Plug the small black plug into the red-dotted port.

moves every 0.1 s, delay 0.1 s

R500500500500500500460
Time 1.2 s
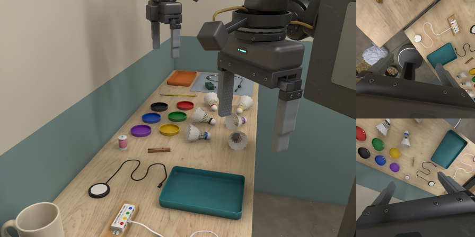C525 R488550455500600500545500411110e527464501 L522552345500600500455500589110e577452320

R506498508499498501460
R514495520497495502460
R522494530494490504460
R527495534493485505460e544521547
R528499531493480505460e548519541
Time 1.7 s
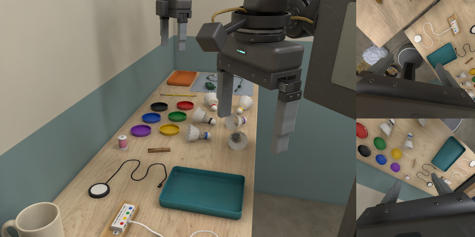C525 R494549464496600494554497416072e535468513 L522553345500600500455500589110e577452320

R525503523493477504460e544518533
R521508513493474504463e533524529
R517511506493472505500e524529526
R514515500492472506500
R511518496492472505500
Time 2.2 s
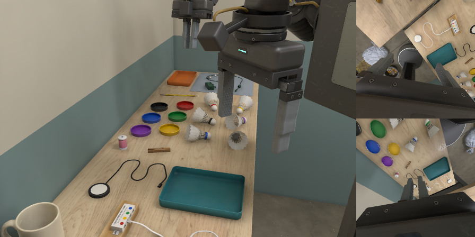C525 R506552472493597477586494449013e555481531 L522553345500600500455500589110e577452320

R509519489491472505500
R507521483490472505500
R504523478490473505500
R502524475490473505500
R500525473491472505500
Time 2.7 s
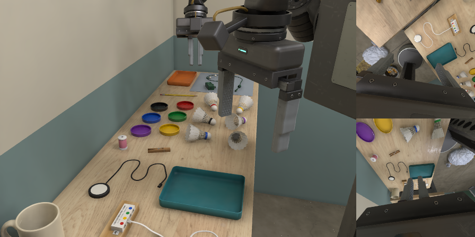C525 R509563465501591459600499499013e555497537 L522552345500600500455500589110e577452320

R499526471491472505500
R497527469492472505500
R496527467493471504500
R494526467495471504500
R493527467496471503500e443569467
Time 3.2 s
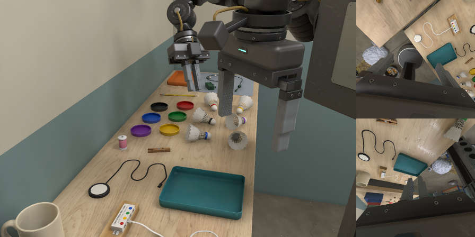C525 R508576450516585450589509544013e536515534 L522552345500600500455500589110e577452320

R493526468497471503500e445556459
R492525470499471504500e452531457
R491524471499471504500e456509457
R490523472499471503500e458496455
R489523474500471503500e461491452
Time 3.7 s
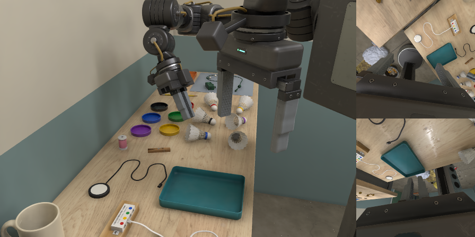C525 R504591433538584462549517586013e509537514 L522553345500600500455500589110e577452321

R488523477501471504500e464490449
R488522479501471504500e467488447
R488521481501470504500e471485445
R488519483501470504500e477483445
R487518486502471504500e480479444
